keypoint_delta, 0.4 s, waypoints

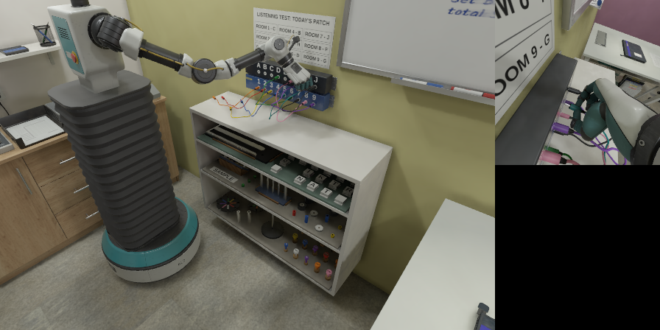R 229 516 1268, 21 93 30, 69 7 -72, 0, tips 17 35 106, 19 54 109, 7 45 63, -10 44 56, -22 42 50. Base. Camera 1549, -2 58 81, 100 3 0

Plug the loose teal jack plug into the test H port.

R486503482497492517505494513t503519490i504483488m500500499r500500499l501499500 B500500500
